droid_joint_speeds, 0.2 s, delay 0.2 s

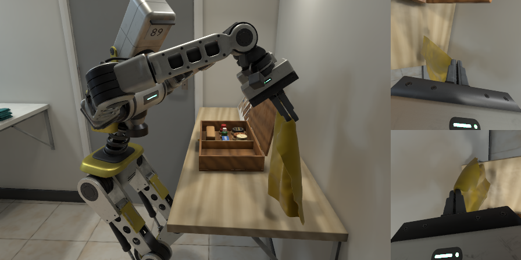R joints 125 44 -105 73 -78 72 105, 607 -268 1122, 57 14 -81, -79 -20 -59, 3. L joints 122 -20 -98 37 89 -90 -22, 564 -96 1122, 58 14 -81, 78 19 59, 2. Torso joints 321. Base. Camera 599 -903 1311, -31 89 -34, 95 33 -1

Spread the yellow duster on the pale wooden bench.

[-0.04, 0.12, -0.05, 0.23, -0.03, 0.01, 0.09, 0.96, -0.09, 0.09, 0.05, 0.26, 0.05, -0.05, 0.18, 0.97, 0.000, 0.000, 0.000, 0.00]
